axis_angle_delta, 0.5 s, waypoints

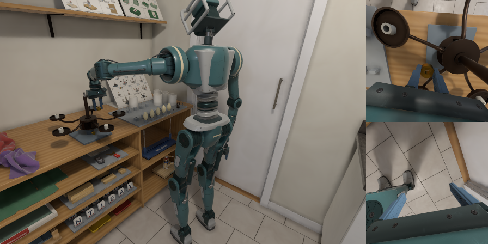R 83 -329 482, 0 0 -100, 0 -100 0, 110. L 505 470 959, 0 -1 -100, -10 100 -1, 29. Base. Camera -783 791 1421, 71 -57 -41, -61 -79 5

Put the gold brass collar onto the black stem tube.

right position: 0.0 0.0 0.0
left position: -1.8 1.7 12.9; rotation: 0.26 0.40 0.88 0.5; gripper: 2.0
base: 0.0 0.0 0.0
